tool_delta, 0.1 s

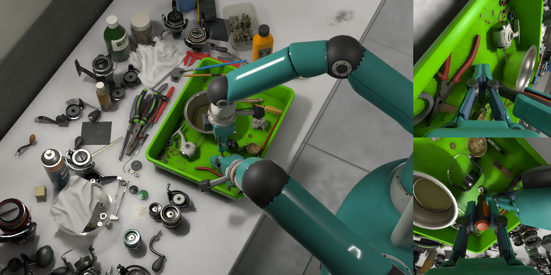R -4 1561 884, -1 100 0, 18 0 -98, 21. L -20 1635 865, -44 66 61, -21 -73 65, 0. Camera 1658, -2 87 50, 100 3 0

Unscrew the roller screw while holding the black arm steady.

R501500506498501446479 L499496504501500500500
